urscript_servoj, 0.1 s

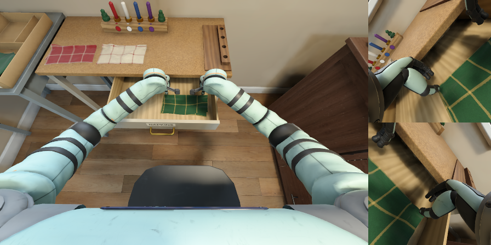R joints 47 26 -41 94 41 -91 77, 572 -89 714, 0 0 -100, 100 5 0, 27, tips 13 19 104, 18 58 105, 3 59 106. L joints 48 26 -41 93 41 -91 77, 574 85 714, 0 0 -100, -100 6 0, 26, tips 13 -20 104, 18 -59 105, 3 -59 106. Torso joints 169. Base. Head 0 55. Camera 176 0 1257, 37 0 -93, 0 -100 0
servoj([0.8273, 0.4580, -0.7087, 1.6380, 0.7145, -1.5950, 1.3526]) # right
rq_move(170) # right
set_thumb([0.013, 0.019, 0.104]) # right
set_index([0.018, 0.058, 0.105]) # right
set_middle([0.003, 0.059, 0.106]) # right
servoj([0.8407, 0.4506, -0.7188, 1.6226, 0.7151, -1.5914, 1.3524]) # left
rq_move(172) # left
set_thumb([0.013, -0.020, 0.104]) # left
set_index([0.018, -0.059, 0.105]) # left
set_middle([0.003, -0.059, 0.106]) # left
set_torso([0.169])
set_base([0.000, 0.000, 0.0000])
set_head([0.0015, 0.9606])

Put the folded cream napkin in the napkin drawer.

servoj([0.8311, 0.4587, -0.6997, 1.6512, 0.7296, -1.6184, 1.3561]) # right
rq_move(169) # right
set_thumb([0.012, 0.019, 0.104]) # right
set_index([0.018, 0.059, 0.105]) # right
servoj([0.8474, 0.4550, -0.7151, 1.6360, 0.7326, -1.6134, 1.3610]) # left
rq_move(171) # left
set_index([0.018, -0.060, 0.105]) # left
set_middle([0.003, -0.058, 0.106]) # left
set_base([0.000, 0.000, -0.0002])
